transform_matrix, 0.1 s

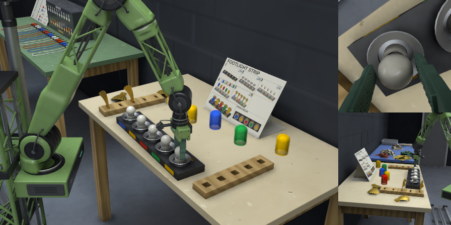R 627 -41 77, 0 0 -100, -29 96 0, 55. Base. Camera 581 -1455 959, 0 90 -44, 100 0 0
matrix: -0.957 -0.290 0.005 0.627 -0.290 0.957 0.004 -0.041 -0.006 0.003 -1.000 0.077; gripper: 0.055
base: 0.000 0.000 0.000

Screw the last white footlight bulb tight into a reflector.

matrix: -0.811 -0.586 0.005 0.627 -0.586 0.811 -0.003 -0.041 -0.002 -0.005 -1.000 0.077
